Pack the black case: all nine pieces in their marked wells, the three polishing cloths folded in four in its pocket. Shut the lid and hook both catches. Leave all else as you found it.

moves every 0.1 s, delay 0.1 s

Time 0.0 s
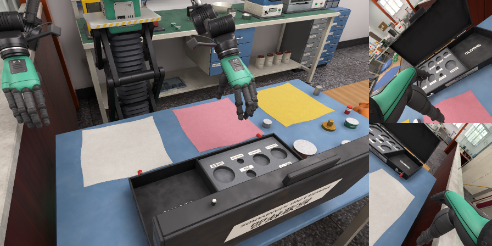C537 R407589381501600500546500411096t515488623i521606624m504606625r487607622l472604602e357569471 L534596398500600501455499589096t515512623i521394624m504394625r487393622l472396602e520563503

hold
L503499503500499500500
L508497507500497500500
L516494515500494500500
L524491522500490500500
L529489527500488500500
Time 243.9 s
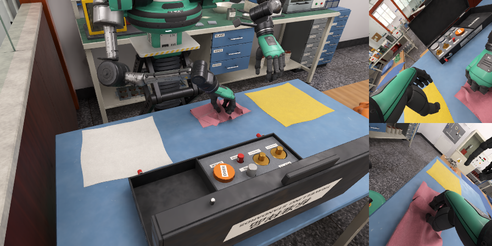C537 R537633446504600502590496544003t516543621i521559624m504562624r487560622l473562609e435599455 L573598452501600499471502596055t515488625i521419625m504418625r487418621l472415609e604553552

Rt499495502i500501501m500501501
Rt499495502i500502501r500499500
Rm500501501r500498500l500499500
Rt499495502
Rt499494502
Rl500499500
hold
Ri500502501
Rt500497501i500500501m500500501
Rt500503499i500497499m500498500
R499504499t501510496i500493498m500496499
R499503499t501511496r500499500l500499500
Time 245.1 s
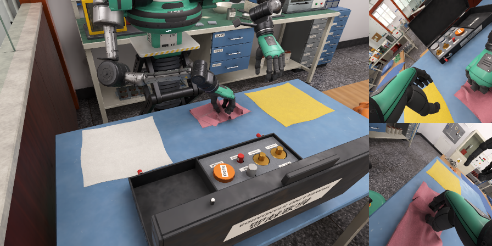C537 R537632446504600502590495544005t516540622i521559625m504560625r487557622l473558609e435599455 L572598452501600499471502596055t515488625i521419625m504418625r487418621l472415609e604553552

Rt502516494i499491497m500496499
Rt503522490i499487495m501494498
R499503500t503524488i499486494m501493497r500499500
Rt503525488i500485494r500498500l500499500
Rm500493497
Rt503525487i499484494m500492497l500499500
Rl500499500
Rr500499500l500499500
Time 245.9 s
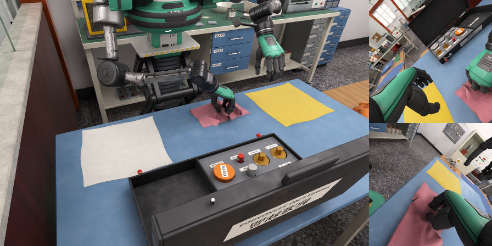C537 R537632446504600502590495544000t516543622i520558625m504558624r487554622l472556609e435599455 L572598452501600499471502596055t515488625i521419625m504418625r487418621l472415609e604553552

Ri499483493
Rt504525487l500499500
hold
Rm500492497
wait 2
R500501499
R500498499
R500492499i501482493
R500486499t504526487m501492497
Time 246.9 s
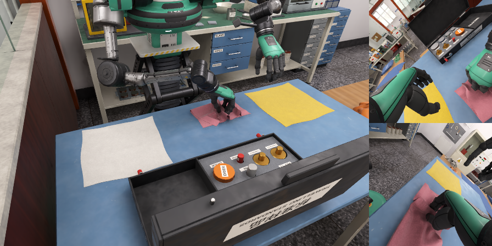C537 R536632446504600502590496544000t515543622i519558625m504558625r487554622l472555609e435599455 L573598451501600499471501596055t515488625i521419625m504418625r487418621l472415609e604553552

R500481500r500499500
R500479499
R500478499m500491496l500499500
R500478498
R500479498i499481492
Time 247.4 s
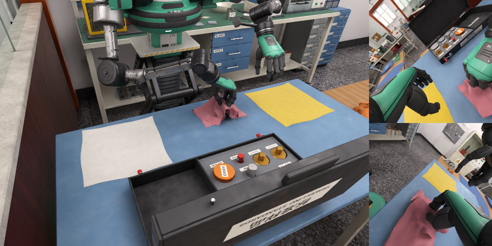C537 R536622446504600502590496543000t516543622i520558625m504558625r487553622l472555609e436598452 L573598451501600499471501596055t515488625i521419625m504418625r487418621l472415609e604553552

R500478498r500499500
R500479497
R500478496500501500500
R499479496500502500500
R499479495500503500500
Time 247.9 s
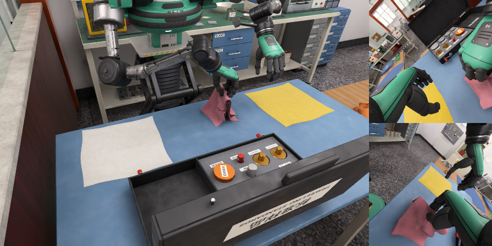C537 R536610444504600502590496542000t514543622i517559625m504558625r487552622l472554609e439594448 L573598451501600499471501596055t515488625i521419625m504418625r487418621l472415609e604553552

R500479494501503500500
R500479494501503500500
R499480493500504500500
R499482492
R499484492500503500500
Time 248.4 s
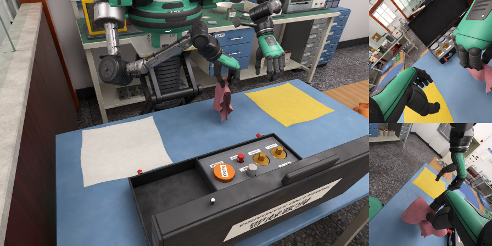C537 R536600441504600502593495537000t514543622i517559625m504558625r487552622l472554609e441592445 L573598451501600499471501596055t515488625i521419625m504418625r487418621l472415609e604553552

R500487494
R500491496
R500495497
hold
hold
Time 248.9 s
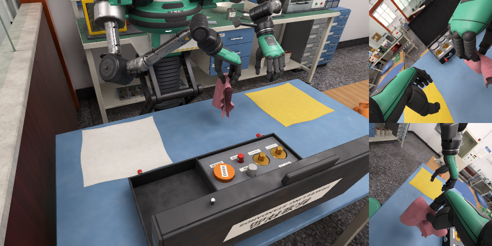C537 R536595438504600502593495536000t514543622i517559625m504558625r487552622l472554609e442590443 L573598451501600499471501596055t515488625i521419625m504418625r487418621l472415609e604553552

hold
hold
hold
hold
hold
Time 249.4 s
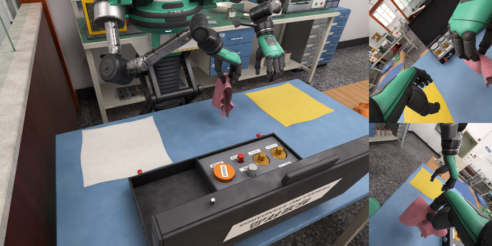C537 R536595438504600502593495536000t514543622i517559625m504558625r487552622l472554609e442590443 L573598451501600499471501596055t515488625i521419625m504418625r487418621l472415609e604553552

hold
hold
hold
hold
hold
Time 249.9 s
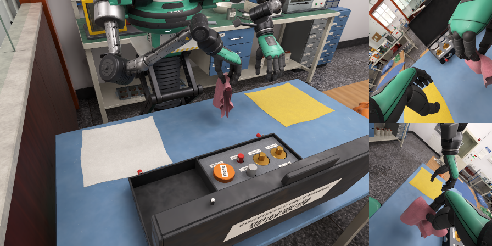C537 R536595438504600502593495536000t514543622i517559625m504558625r487552622l472554609e442590443 L573598451501600499471501596055t515488625i521419625m504418625r487418621l472415609e604553552

R498499499500501499500
R497498497
R495497495499502500500
R493495493499502500500
R490494490500503499500
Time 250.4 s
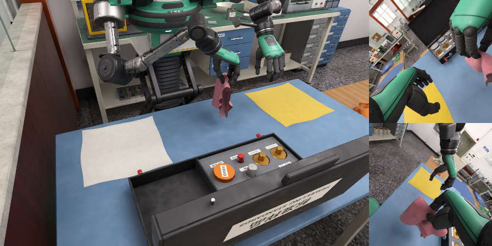C537 R534595437505600501594495534000t514543622i517559625m504558625r487552622l472554609e441590443 L573598451501600499471501596055t515488625i521419625m504418625r487418621l472415609e604553552

R487493487500504498500
R485492484499506498500
R482492482499508498500
R480492479499509498500
R478492476499510497500
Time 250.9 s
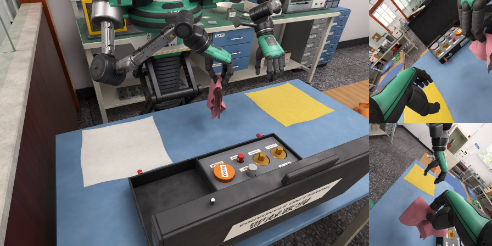C537 R526591428509600499597492522000t514543622i517559625m504558625r487552622l472554609e432590442 L573598451501600499471501596055t515488625i521419625m504418625r487418621l472415609e604553552

R478492474498512497500t505526486e481502504
R478493474498513496500
R478494473498513496500
R478495473498514496500
R479495472498515496500
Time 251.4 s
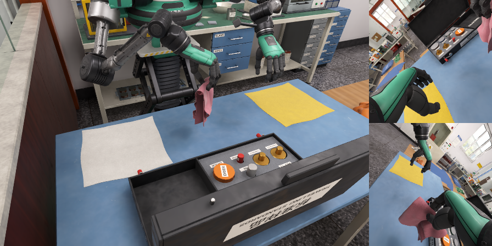C537 R515587414515599494599485500000t513543622i517559625m504558625r487552622l472554609e422591444 L573598452501600499471501596055t515488625i521419625m504418625r487418621l472415609e603553552

R480496472498515496500
R481497471497515495500
R481497471497516495500
R482497471498516495500
R483497470498516496500
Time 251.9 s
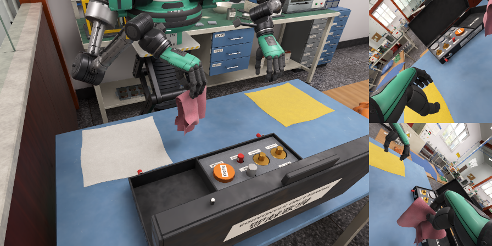C537 R505585398521597485593476473000t513543622i517559625m504558625r487552622l472554609e414592448 L573598452501600499471501596055t515488625i521419625m504418625r487418621l472415609e603553552

R484498469497516496500
R486499469497516495500
R488499468497516495500
R489499468498516495500e506505504
R491499468498516495500
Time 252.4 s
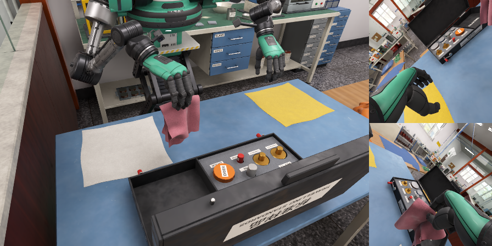C537 R498585381523594475580467449000t513543622i517559625m504558625r487552622l472554609e413593450 L573598451501600499471501596055t515488625i521419625m504418625r487418621l472415609e603553552

R493500467497516495500
R495500466497516496500
R497501466498515496500
R500502466498514496500
R502502466497514496500
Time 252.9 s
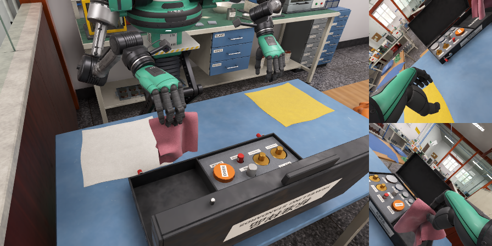C537 R495585365523592467562460433000t513543622i517558625m504558625r487552622l472554609e418594449 L573598451501600499471501596055t515488625i521419625m504418625r487418621l472415609e603553552

R504503466497513496500
R506503467498512496500
R508504467498511497500
R509505467498510497500
R510506468498509497500
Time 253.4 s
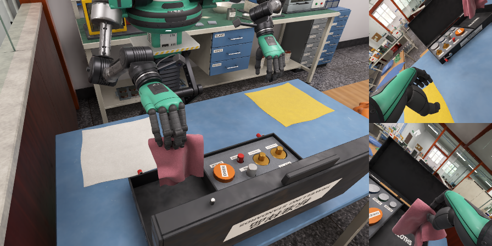C537 R498587345520589459542454422000t513543622i517558625m504558625r487552622l472554609e431592445 L573598451501600499470501596055t515488625i521419625m504418625r487418621l472415609e603553552

R511506469498508498500
R512506471499505499500
R511506474
R510505478
R509504481
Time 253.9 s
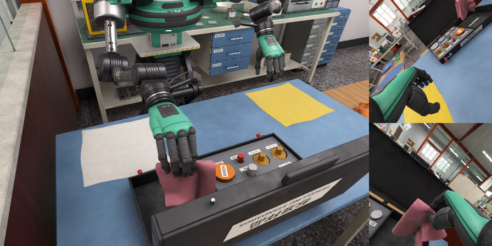C537 R503591332519588457535453419000t513543622i517558625m504558625r487552622l472554609e439587440 L573598451501600499471501596055t515488625i521419625m504418625r487418621l472415609e603553552

R508503485
R506502489e503491493
R503501493499501500500e498493494
R501501495e497495495
hold
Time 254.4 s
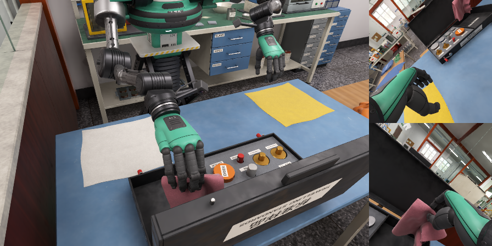C537 R506592325518588456535452419000t513543622i517558625m504558625r487552622l472554609e442581435 L573598451501600499471501596055t515488625i521419625m504418625r487418621l472415609e603553552

hold
hold
hold
hold
hold
